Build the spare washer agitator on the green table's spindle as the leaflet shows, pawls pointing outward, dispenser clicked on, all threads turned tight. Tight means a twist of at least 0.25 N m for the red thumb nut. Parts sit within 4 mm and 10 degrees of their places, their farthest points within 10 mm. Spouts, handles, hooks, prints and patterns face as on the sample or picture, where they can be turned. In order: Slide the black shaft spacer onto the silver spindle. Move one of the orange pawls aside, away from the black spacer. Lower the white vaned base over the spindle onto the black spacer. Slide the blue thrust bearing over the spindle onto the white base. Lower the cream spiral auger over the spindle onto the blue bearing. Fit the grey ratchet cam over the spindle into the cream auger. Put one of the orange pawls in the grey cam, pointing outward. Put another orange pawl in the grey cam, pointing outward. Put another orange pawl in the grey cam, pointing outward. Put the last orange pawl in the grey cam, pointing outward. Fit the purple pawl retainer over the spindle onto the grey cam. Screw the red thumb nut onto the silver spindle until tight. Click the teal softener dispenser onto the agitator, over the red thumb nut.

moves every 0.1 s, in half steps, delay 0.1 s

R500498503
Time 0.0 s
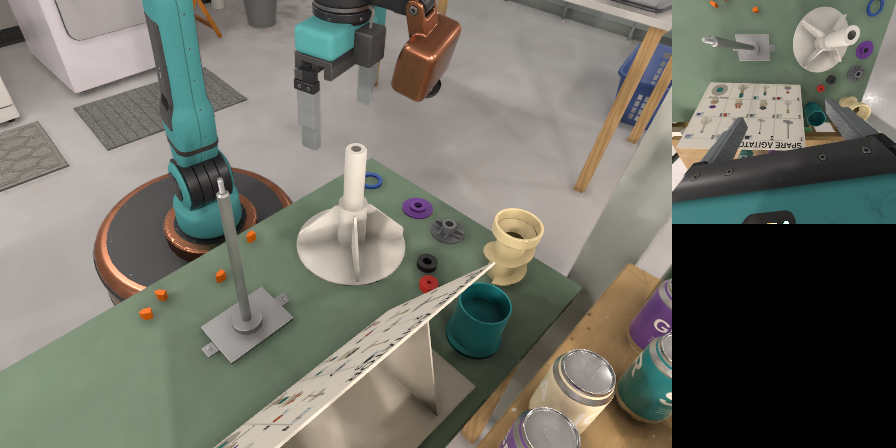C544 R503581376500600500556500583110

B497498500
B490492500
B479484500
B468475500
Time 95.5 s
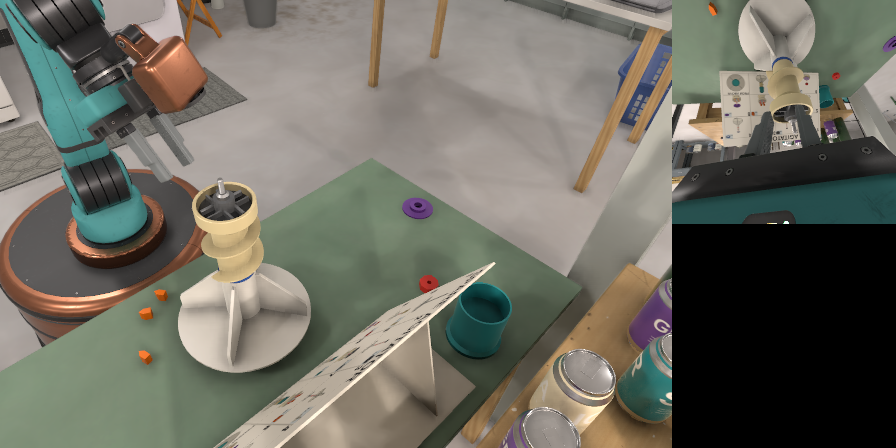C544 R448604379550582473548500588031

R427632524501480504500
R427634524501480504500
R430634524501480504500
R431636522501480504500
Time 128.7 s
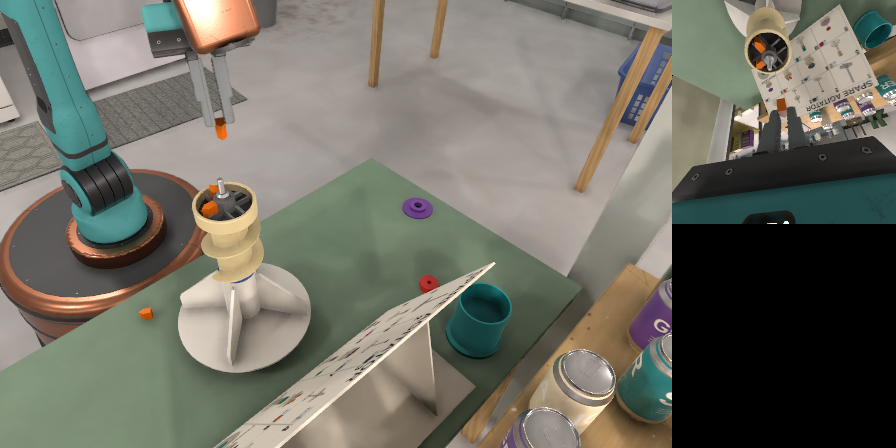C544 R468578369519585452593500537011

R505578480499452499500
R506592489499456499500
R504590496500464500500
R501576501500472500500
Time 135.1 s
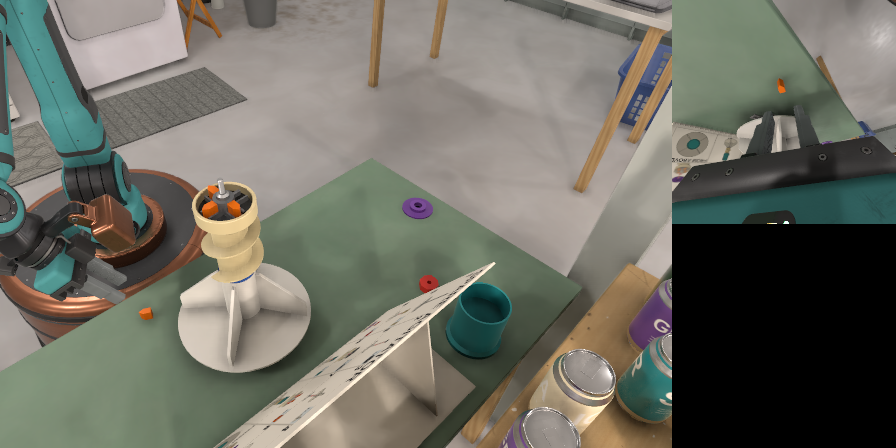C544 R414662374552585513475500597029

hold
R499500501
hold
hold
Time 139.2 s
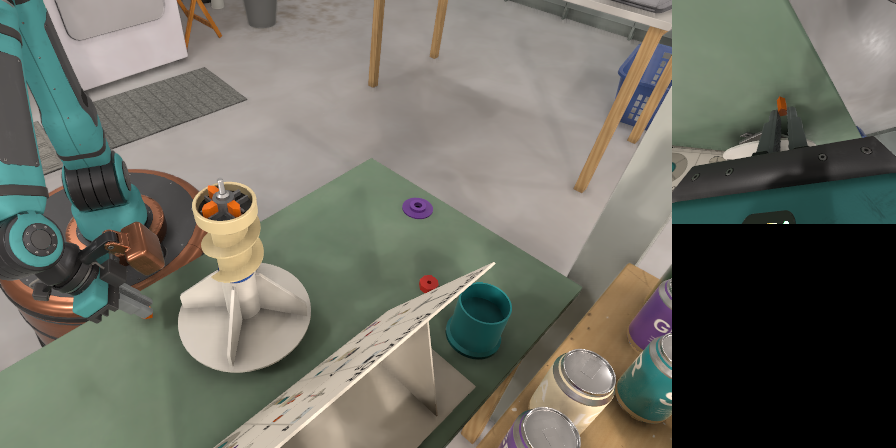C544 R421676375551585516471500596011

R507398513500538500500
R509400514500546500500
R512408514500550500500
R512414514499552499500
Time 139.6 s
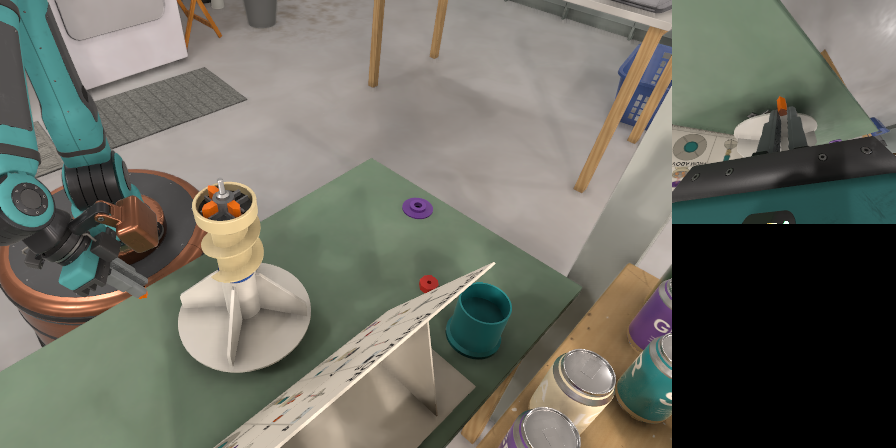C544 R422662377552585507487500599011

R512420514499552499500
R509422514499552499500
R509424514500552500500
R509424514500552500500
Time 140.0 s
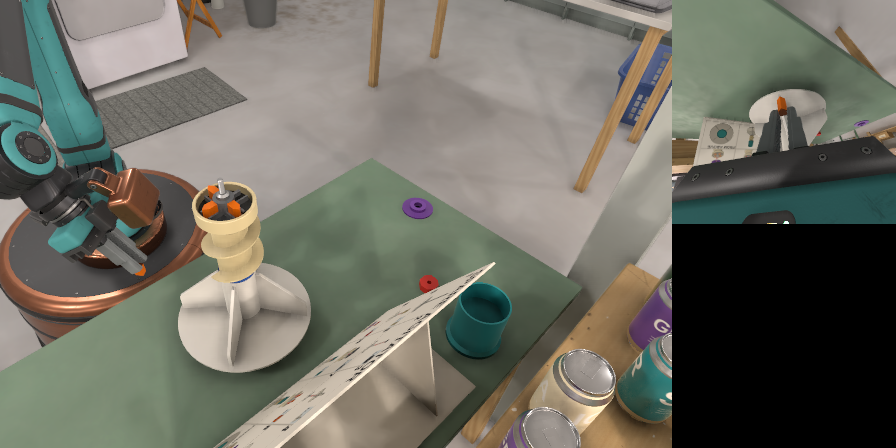C544 R424649379552585493514500599011

R509424514500552500500
R506424514499552499500
R506426514499552499500
R504426515499552499500
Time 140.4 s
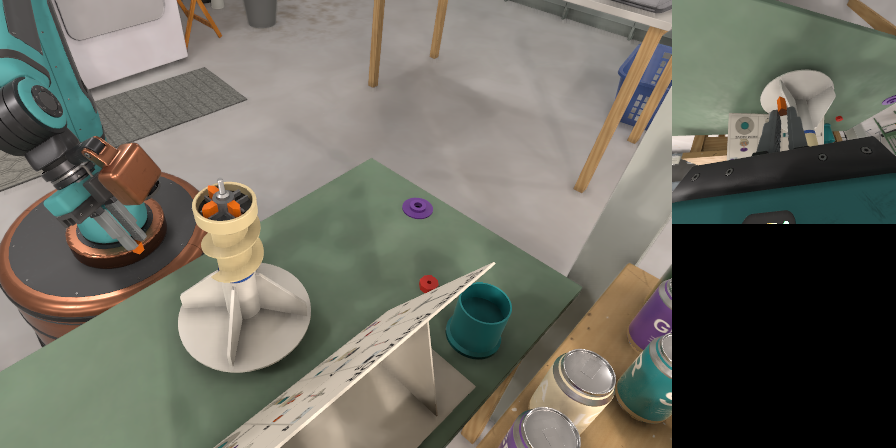C544 R425638380548585479541500591011

R507426515499552499500
R507426515499552499500
R507426515499554499500
R506428514500554500500
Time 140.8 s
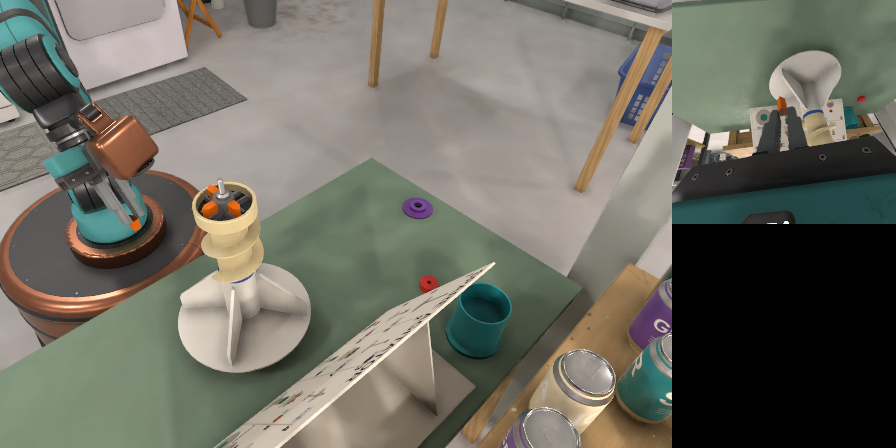C544 R426627383541585466564500577011

R507428513500554500500
R507428513500552500500
R510432513500552500500
R512432514500552500500
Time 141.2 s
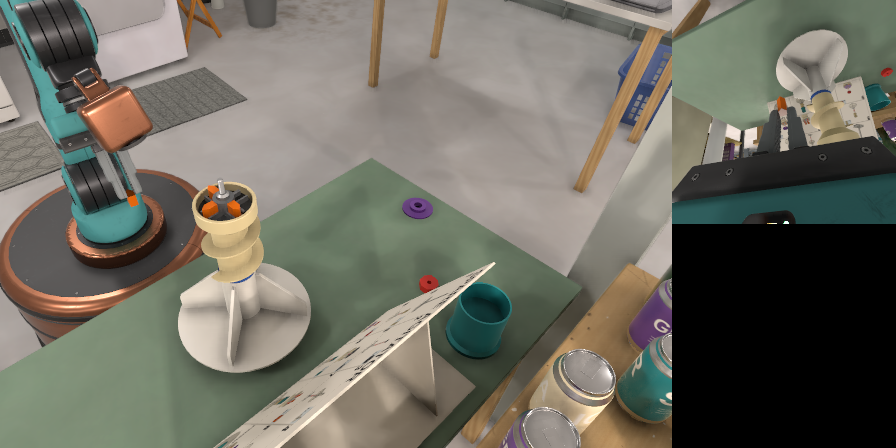C544 R427617385530585456583500556011

R513436513500552500500
R513438513500554500500
R516440513499554499500
R517442511499554499500
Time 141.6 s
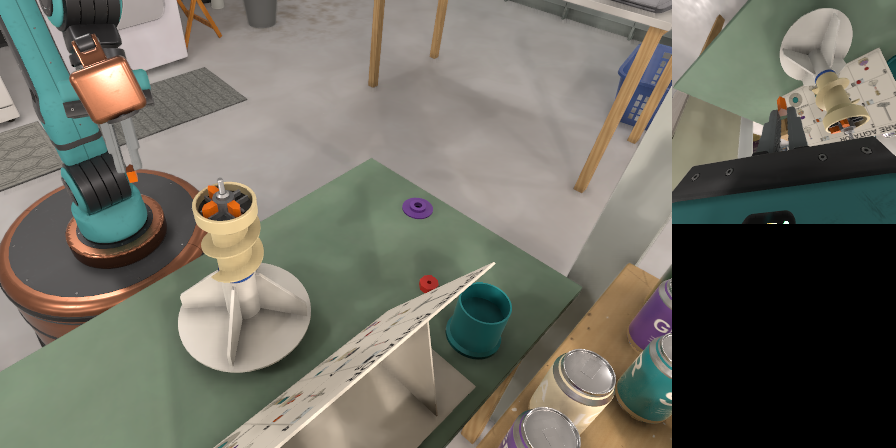C544 R429607386517585450595500532011

R520444511500552500500
R521446510500552500500
R526452508500552500500
R530456507499552501500
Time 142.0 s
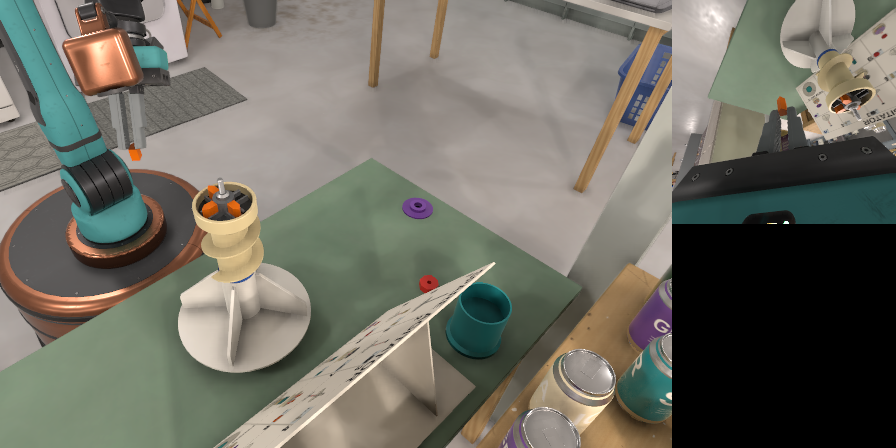C544 R432598388503585447600499504011

R534460505499552501500
R538466504500552500500
R544474501500552500500
R549480498500552500500
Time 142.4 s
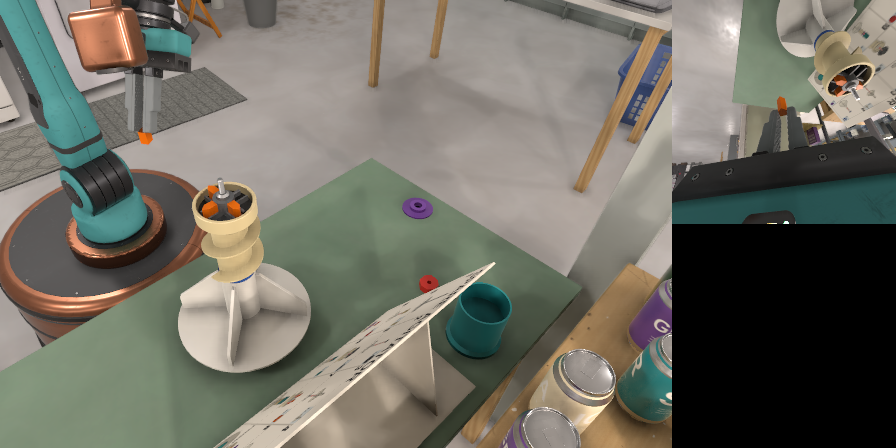C544 R437592389488585448597500477011

R559492491501552501500
R569500486501552501500
R579512476501552501500
R589520466500550500500
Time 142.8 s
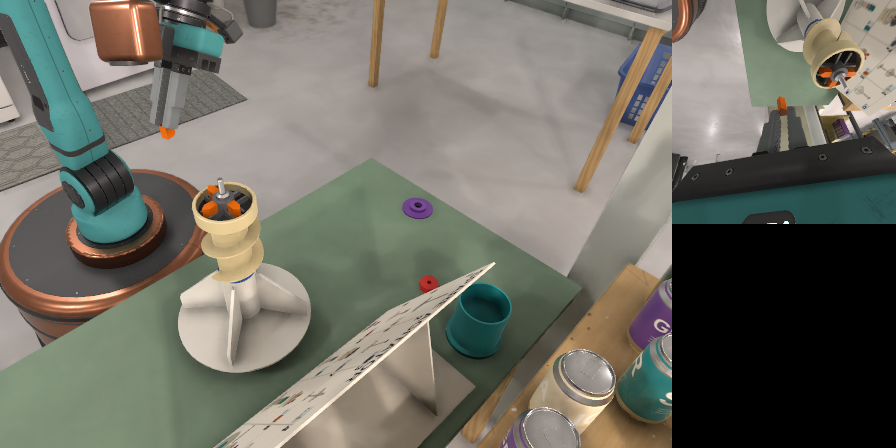C544 R446590388474585454587500451011

R594530455500542500500
R593536448500534500500
R576536451500522500500
R559530457
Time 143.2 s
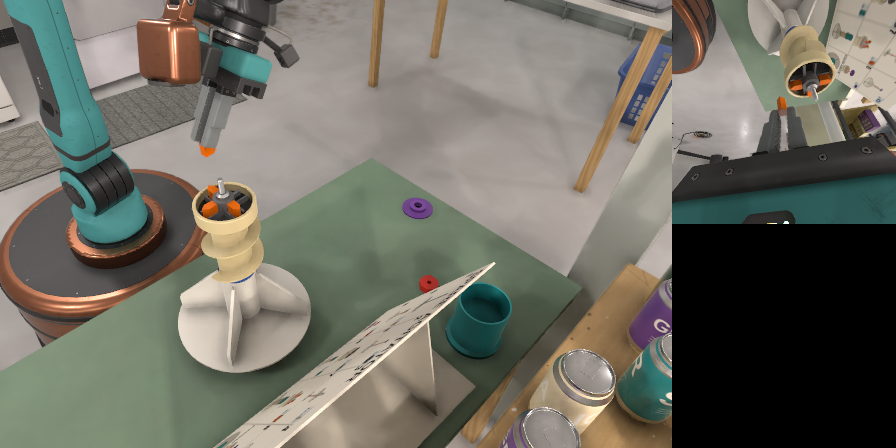C544 R460594382464585462573500432011

R536520468
R524514478
hold
R506504494
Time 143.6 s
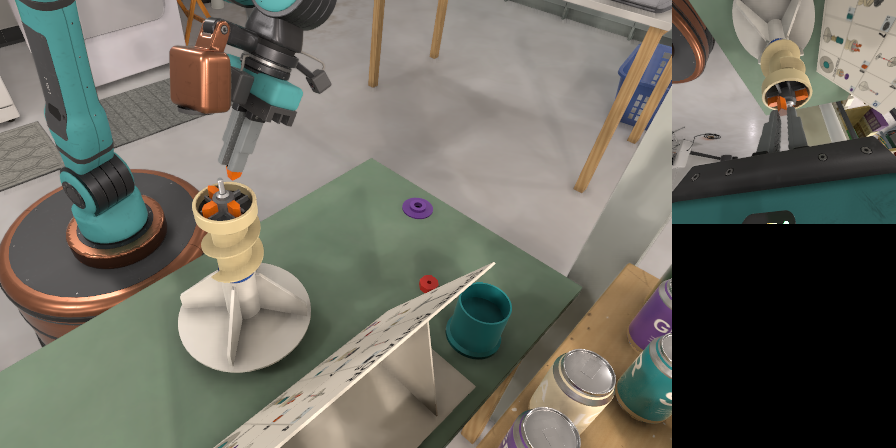C544 R468599376462585464569500428011

hold
hold
hold
R499498501500502500500
hold
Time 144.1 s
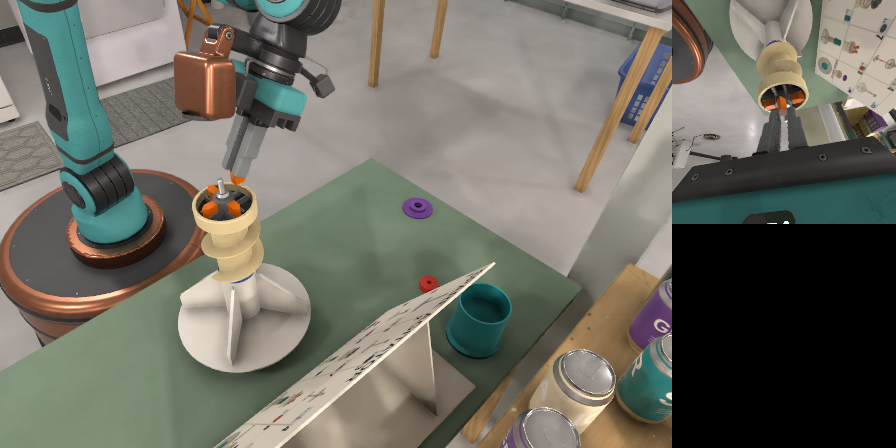C544 R468599375462585463569500428011

hold
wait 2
R499502501500496500500
R497506503500492500500
R497510503500492500500
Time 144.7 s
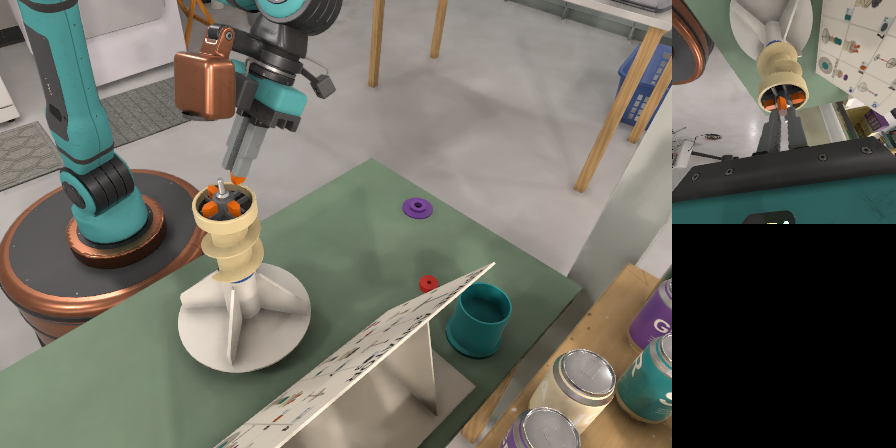C544 R469599375462585464569500427011

R496512501500492500500
R497512500
R496514499
R496512499
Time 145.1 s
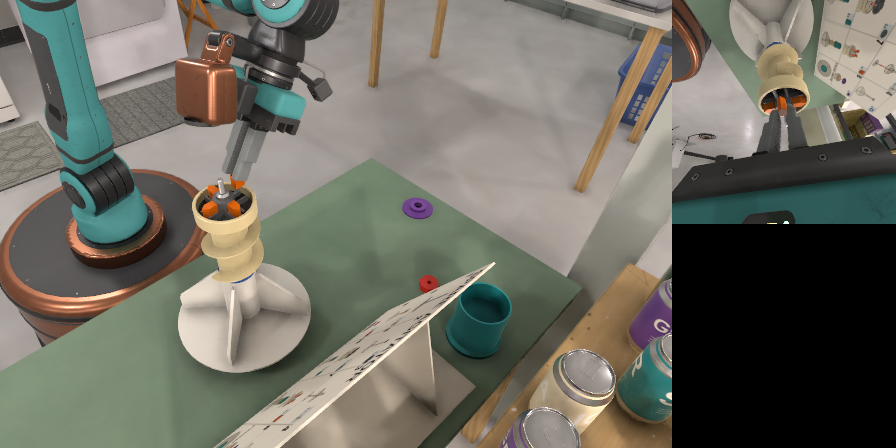C544 R468602375463585462572500430011

R494514497
R496512499
R497514500
R499514501
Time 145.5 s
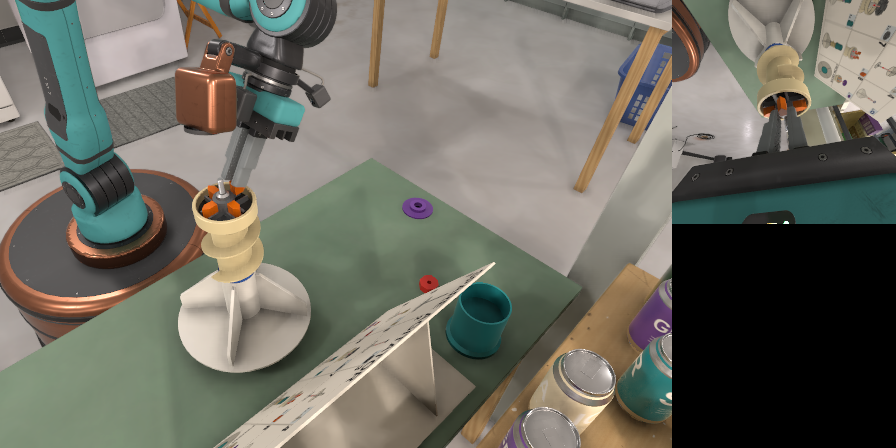C544 R468604375463585462572500431011

R499514501
R499512501
R499510501
hold
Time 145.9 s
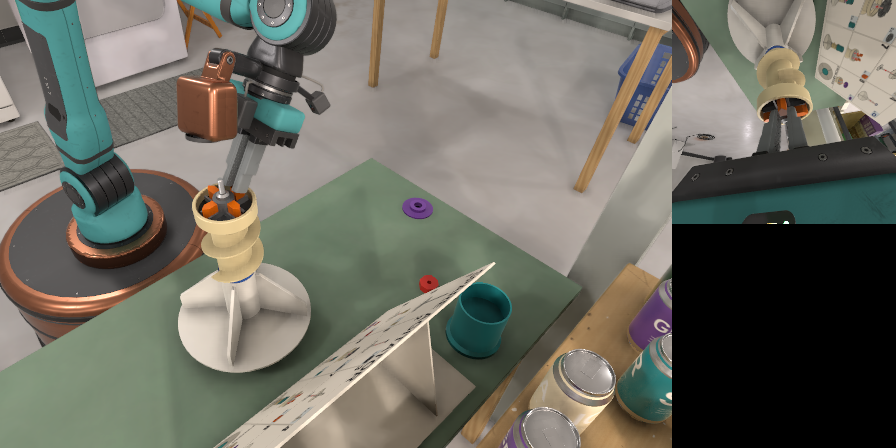C544 R468606375463585462572500431011

hold
hold
hold
R499498501500500500507
hold
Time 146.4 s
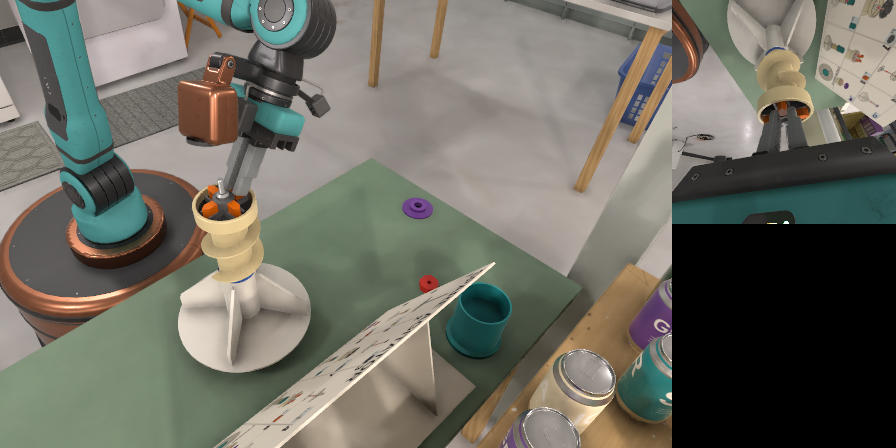C544 R468607375463585462572500431011

hold
hold
R503488506
R510472513
R524450527499498499500
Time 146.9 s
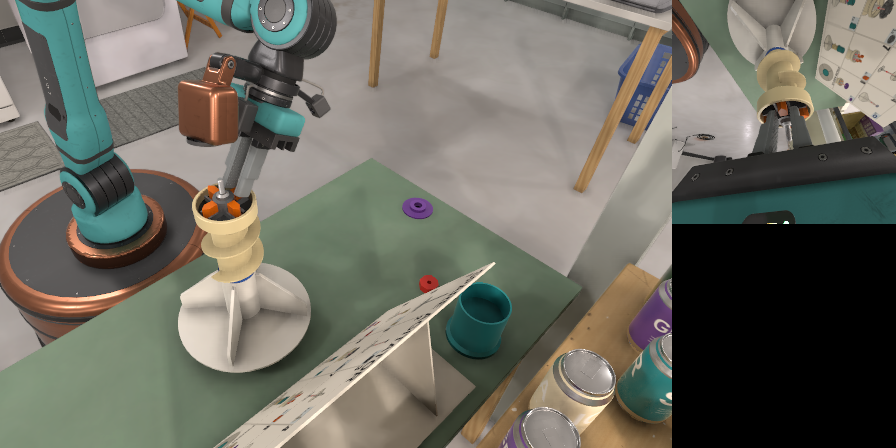C544 R468607375463585462572500431018

R537430542500492500500
R553428554500482500540
R563442564500468500500
R570470568500458500500
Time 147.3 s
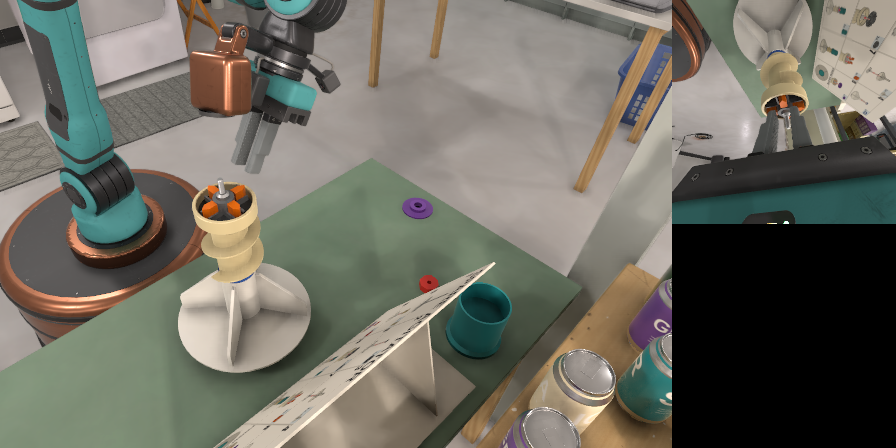C544 R473599380465585461574500433020

R570496566497450500500
R567518563497448500500
R564534560499446499500
R563544559500446500500
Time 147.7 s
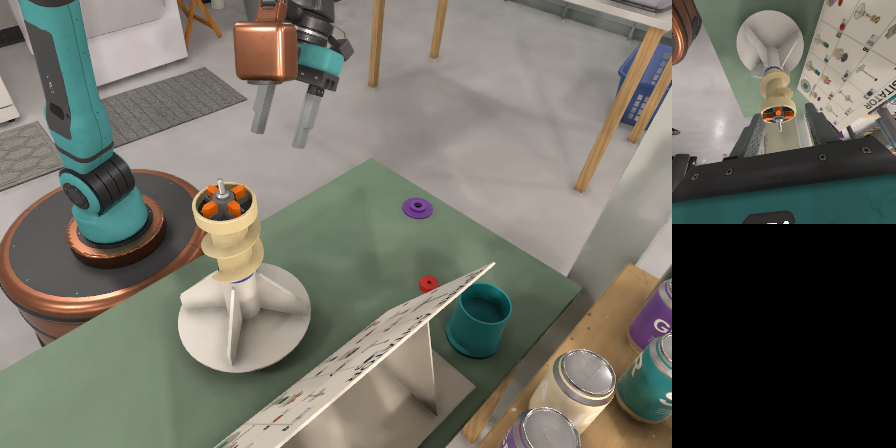C544 R483596390474584453588500452058

R560550559500446500500
R562556557500446500500
R560562559499446499500
R560564556499446499500
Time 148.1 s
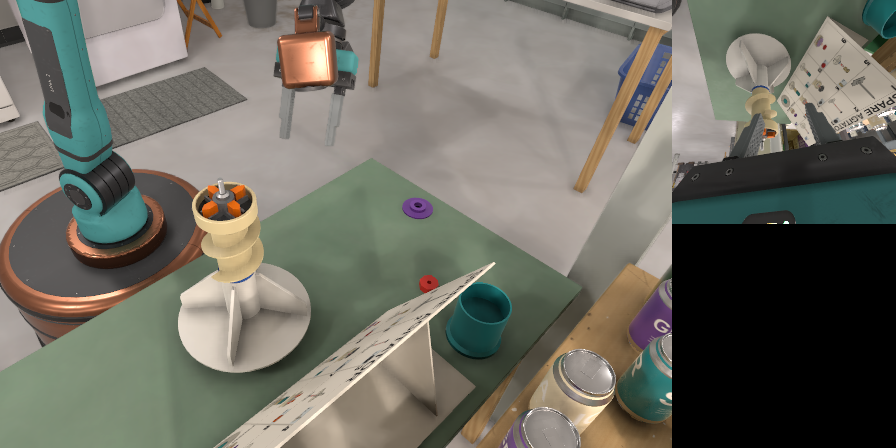C544 R493604399488584447598501479058

R559566557499446499500
R559566557499446499500
R559568557500446497500
R560568559500446497500
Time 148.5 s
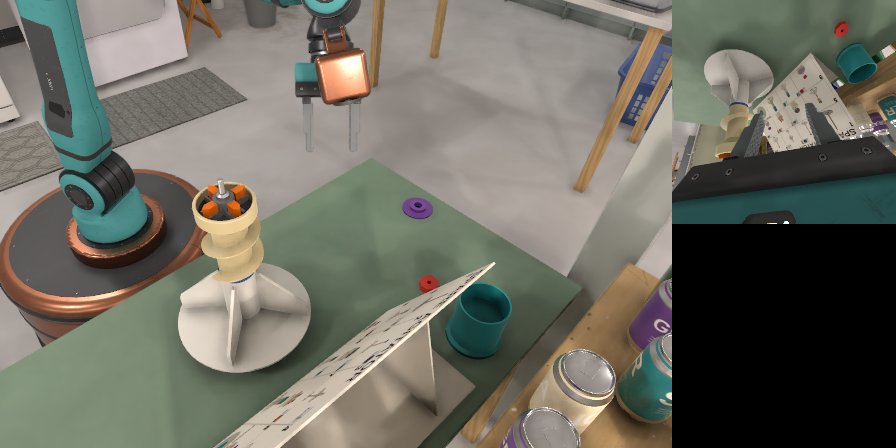C544 R503614407503584445600501507058

R559570557500448497500
R559572560499446499500
R559574560499446499500
R559574560499446499500
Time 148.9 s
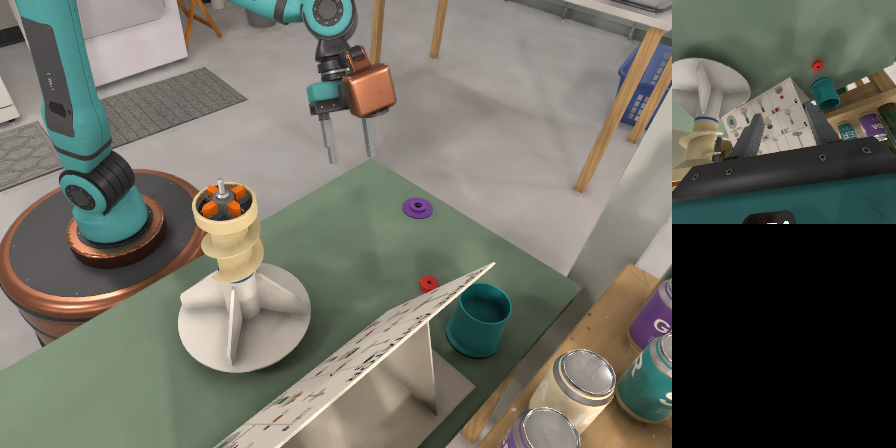C544 R512625416519583448594500535058

R559574560500446497500
R559574560501446499500
R557574561501446499500
R559574563500446497500
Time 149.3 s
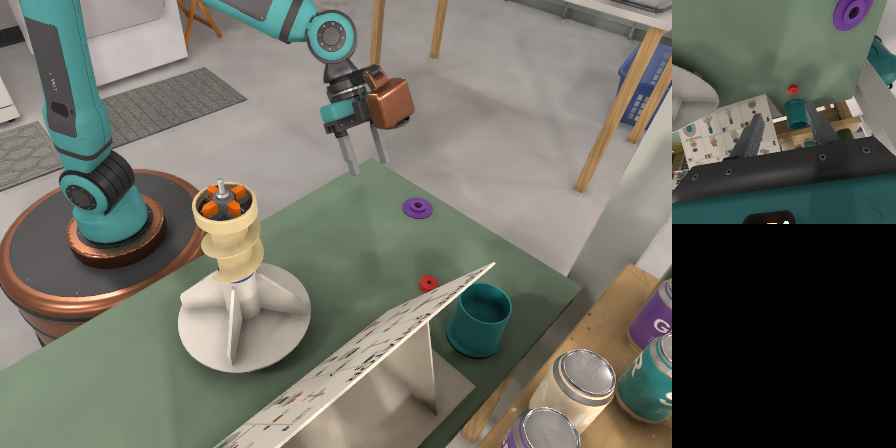C544 R521636425533583455580501560058

R559574563500446497500
R559574563500446497500
R559574563500446497500
R557574564500446497500
